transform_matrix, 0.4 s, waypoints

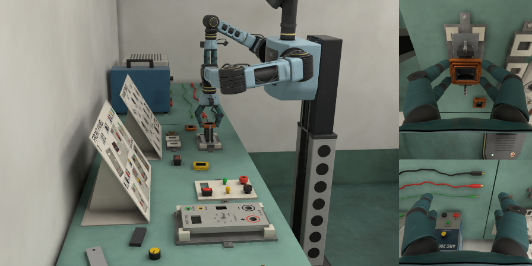R 313 -456 266, 0 0 -100, 0 100 0, 112, tips 19 -66 131, 19 66 131, -19 66 131, -19 -66 131. L 376 7 95, 0 0 -100, 100 -2 0, 53, tips 19 34 131, 19 -35 131, -19 -34 131, -19 35 131. Base. Camera 608 1778 635, -10 -94 -31, -99 11 1
right matrix: -1.000 -0.001 -0.002 0.313 -0.001 1.000 0.003 -0.456 0.002 0.003 -1.000 0.266; gripper: 0.112; thumb: 0.019 -0.066 0.131; index: 0.019 0.066 0.131; middle: -0.019 0.066 0.131; ring: -0.019 -0.066 0.131
left matrix: 0.019 1.000 -0.002 0.376 1.000 -0.019 -0.001 0.007 -0.001 -0.002 -1.000 0.095; gripper: 0.053; thumb: 0.019 0.034 0.131; index: 0.019 -0.035 0.131; middle: -0.019 -0.034 0.131; ring: -0.019 0.035 0.131
base: 0.000 0.000 0.000

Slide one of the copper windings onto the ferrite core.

right matrix: -1.000 -0.001 -0.001 0.313 -0.001 1.000 0.002 -0.456 0.001 0.002 -1.000 0.266
left matrix: 0.021 1.000 -0.002 0.376 1.000 -0.021 -0.001 0.007 -0.001 -0.002 -1.000 0.084; gripper: 0.038; thumb: 0.019 0.024 0.129; index: 0.019 -0.017 0.128; middle: -0.019 -0.017 0.128; ring: -0.019 0.018 0.128
